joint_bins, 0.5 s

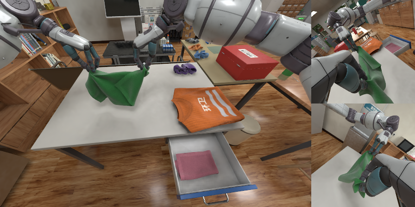R joints 124 39 -84 97 117 -63 -35, 710 0 1086, 0 9 -100, 1 100 9, 0, tips 21 49 153, 30 72 154, 6 66 156. L joints 107 57 -60 93 118 -84 -52, 712 257 1086, 0 -9 -100, -1 100 -9, 0, tips 20 -45 154, 29 -66 156, 5 -65 154. Torso joints 401. Base. Head -6 49. Camera 226 -7 1349, 66 -6 -75, -10 -100 0

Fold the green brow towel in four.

131 132 132 136 128 127 139 0 128 128 128 128 128 128 128 128 128 129 135 133 136 132 127 135 0 128 128 128 128 128 128 128 128 128 129 128 128 128 128 128
